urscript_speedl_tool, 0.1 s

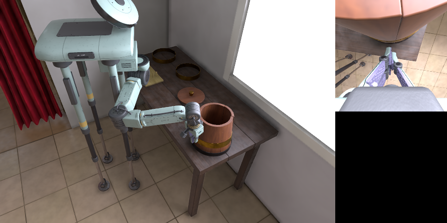R 154 984 823, 14 98 15, 61 3 -79, 0. Base. Camera 1103, 0 69 73, 100 -1 0

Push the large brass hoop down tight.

speedl(in_tool([0.020, 0.181, 0.002, 0.26, -0.01, -1.21]), a=5)
rq_move(255)
set_base([0.000, 0.000, 0.00])
